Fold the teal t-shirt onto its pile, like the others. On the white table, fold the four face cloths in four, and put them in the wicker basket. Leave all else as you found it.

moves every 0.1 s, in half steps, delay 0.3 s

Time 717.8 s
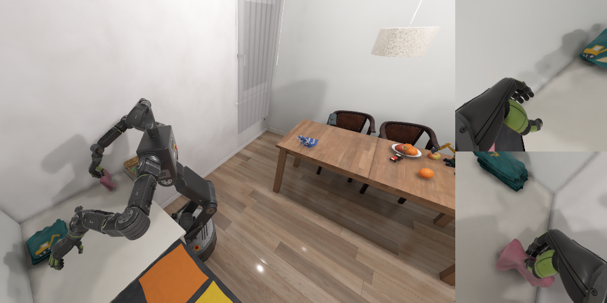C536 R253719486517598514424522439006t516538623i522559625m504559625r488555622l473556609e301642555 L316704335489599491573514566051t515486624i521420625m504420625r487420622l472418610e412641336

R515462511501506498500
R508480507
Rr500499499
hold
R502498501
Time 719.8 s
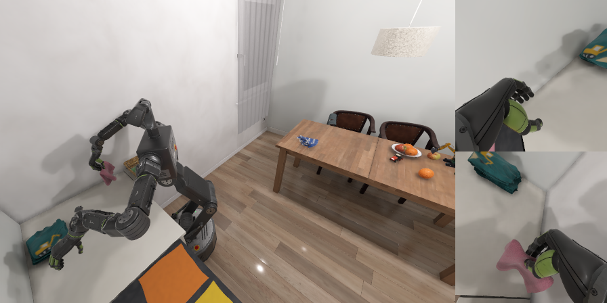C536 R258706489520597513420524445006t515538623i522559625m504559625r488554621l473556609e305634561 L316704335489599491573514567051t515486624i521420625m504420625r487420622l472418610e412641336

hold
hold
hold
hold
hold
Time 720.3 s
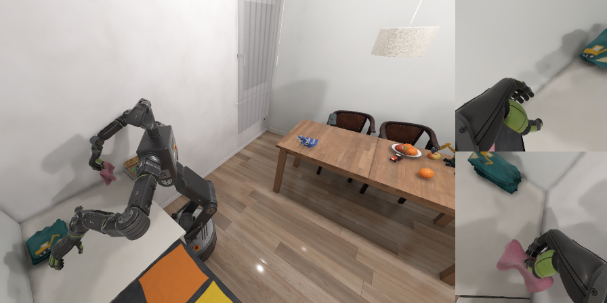C536 R258706489520597513420524445006t515538623i522559625m504559625r488554621l473556609e305634561 L316704335489599491573514567051t515486624i521420625m504420625r487420622l472418610e412641336

hold
hold
hold
hold
hold
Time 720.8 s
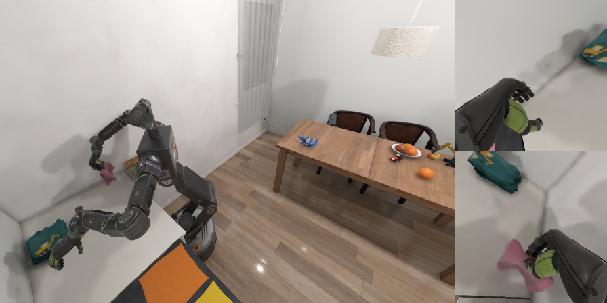C536 R258706489520597513420524445006t515538623i522559625m504559625r488554621l473556609e305634561 L316704335489599491573514567051t515486624i521420625m504420625r487420622l472418610e412641336

hold
hold
hold
hold
hold
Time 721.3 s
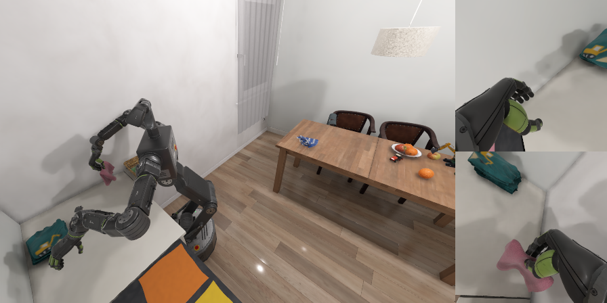C536 R258706489520597513420524445006t515538623i522559625m504559625r488554621l473556609e305634561 L316704335489599491573514567051t515486624i521420625m504420625r487420622l472418610e412641336

hold
hold
hold
hold
hold
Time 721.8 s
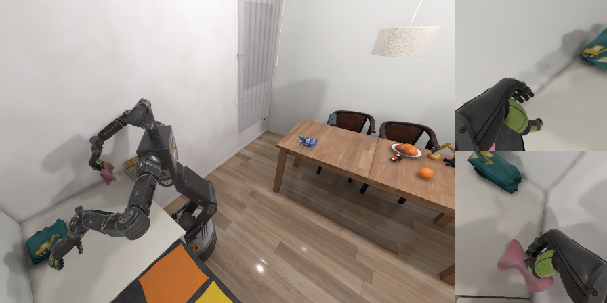C536 R258706489520597513420524445006t515538623i522559625m504559625r488554621l473556609e305634561 L316704335489599491573514567051t515486624i521420625m504420625r487420622l472418610e412641336

hold
hold
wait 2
R510492510500508500500
R520486521501514498500
R530480531502522497500
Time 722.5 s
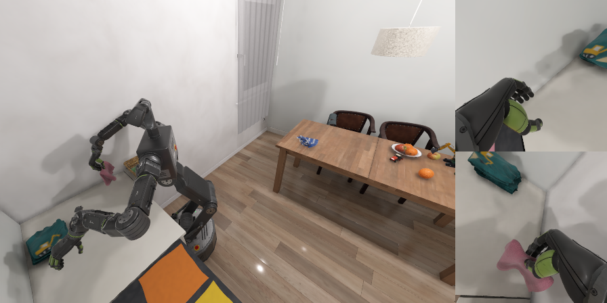C536 R258706489520597513420524445006t515538623i522559625m504559625r488554621l473556609e305634561 L316704335489599491573514567051t515486624i521420625m504420625r487420622l472418610e412641336

R538474538500528496500
R540470542500532496500
R541472545501532494500e531484534
R542472543503530495500e530484531
R542472543503530495500e531486530
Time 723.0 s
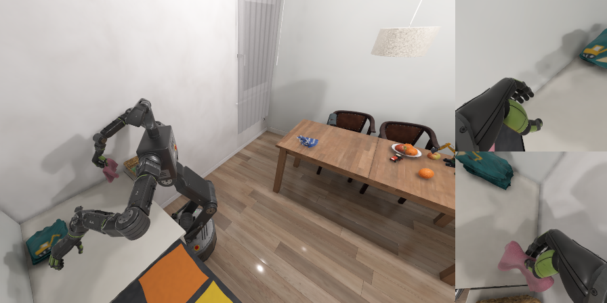C536 R264702495524597511413526458006t515538623i522559625m504559625r488554621l473556609e310632566 L316704335489599491573514567051t515486624i521420625m504420625r487420622l472418610e412641336

R540478542501532494500
R539486541501532494500
R538492543500530496500
R538496543499530495500
R538496543499532495500r500499500
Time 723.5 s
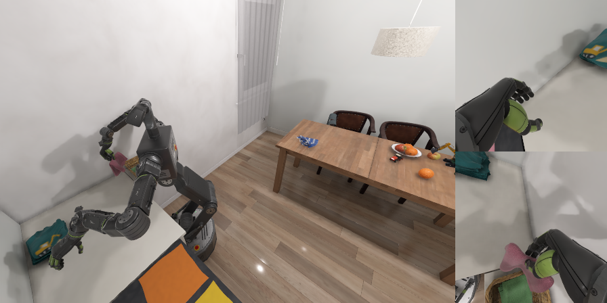C536 R275696506530595504406530486005t514538623i522558625m504559625r488554621l473556609e319629576 L316705335489599491573514567051t515486624i521420625m504420625r487420622l472418610e412641335

R538496543500532496500
R538496543500530496500
R539498541499530495500
R539498541499530495500
R536496542500532496500
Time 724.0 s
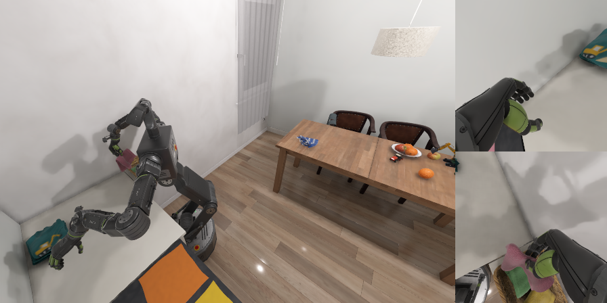C536 R285694517533594494407534514005t513538623i522558625m504559625r487554622l473556609e328632584 L316704335489599491573514566051t515486624i521420625m504420625r487420622l472418610e412641335

R538496543500532496500
R539500541499530495500
R537512535499530495500
R535522527500530496500
R528522519499526497500
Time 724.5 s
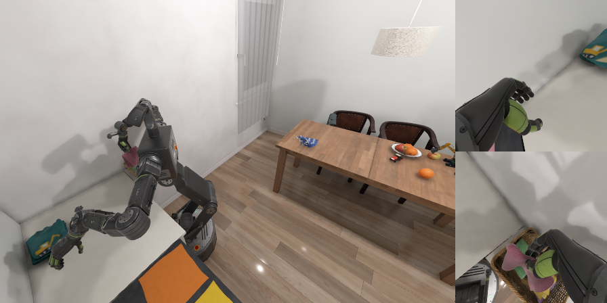C536 R295694527534593483416537539005t512539623i522558625m504559625r487554622l473556609e339638592 L316704335489599491573514566051t515486624i521420625m504420625r487420622l472418610e412641335

R521516515499518497500
R512508507
R503502502501504498500
R500500500500502500500
hold
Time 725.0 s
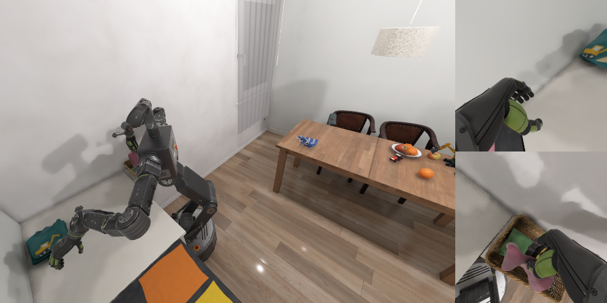C536 R303698534531591474429541558005t512539623i522558625m504559625r487554622l473556609e348644596 L316704335489599491573514566051t515486624i521420625m504420625r487420622l472418610e412641335

hold
hold
hold
hold
hold
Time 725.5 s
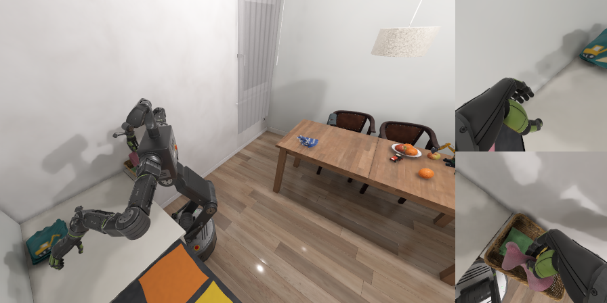C536 R303699534531591474430541559005t512539623i522558625m504559625r487554622l473556609e349644596 L316704335489599491573514566051t515486624i521420625m504420625r487420622l472418610e412641335

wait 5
R501504494
R503510488
R505518480
R506522473
R507524476
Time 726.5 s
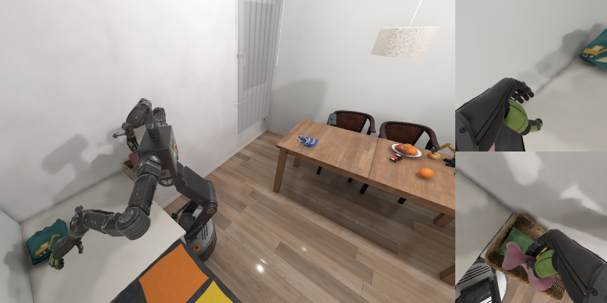C536 R303700533531591474430541559005t512539623i522558625m504559625r487554622l473556609e348644596 L316704335489599491573514566051t515486624i521420625m504420625r487420622l472418610e412641335

R510526483
R515528497
R520530509
R523530516
R523530516
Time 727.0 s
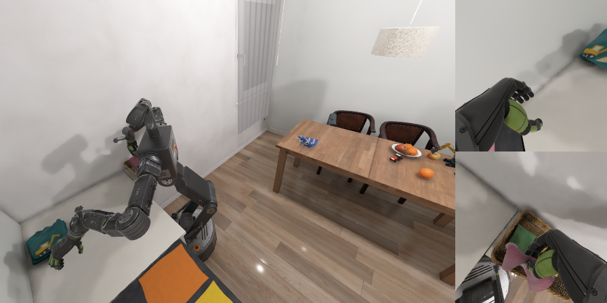C536 R305706527531591474430541559005t512539623i522558625m504559625r487554622l473556609e343642594 L316704335489599491573514567051t515486624i521420625m504420625r487420622l472418610e412641335

R514532512
R498534511
R487534511502500501500
R481530512
R478528515502500501500
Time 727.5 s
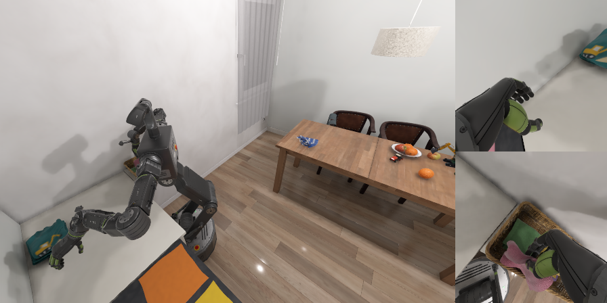C536 R310715530531591473430541558005t512539623i522558625m504559625r487554622l473556609e348646596 L317704335489599491573514566051t515486624i521420625m504420625r487420622l472418610e412641335

R477528516
R477526516502500504500
R477526516504500505500t505517494
R477526516504500505500
R477526516504500505500e490508497
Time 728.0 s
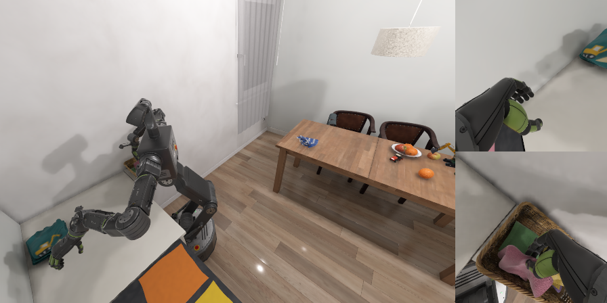C536 R304723534530592475430540559005t512539623i522558625m504559625r487554622l473556609e345646595 L316704335489599491573514566051t515486624i521420625m504420625r487420622l472418610e412641335

R477524516503502506500i499490497l500499500 Le500498500
R477524516504502505500e489506496 Le498494499
R475522515506500506500t505517493
R476526518505500507500t505518493i499489496m500493497r500498500
R474522517507500508500
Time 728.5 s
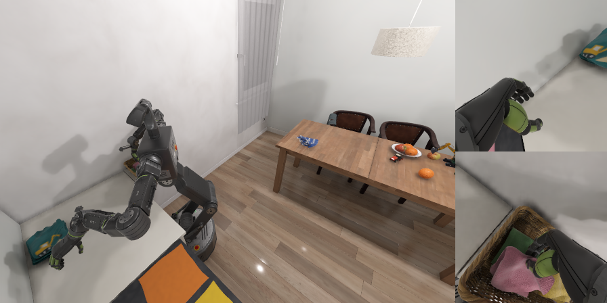C536 R298731538526594478428534560005t512539623i522558625m504559625r487554622l473556609e343647594 L316704335489599491573514566051t515486624i521420625m504420625r487420622l472418610e412641336

R477520516507500508500
R480516514505500507500
R487512511504500505500
R494504506502500504500
hold
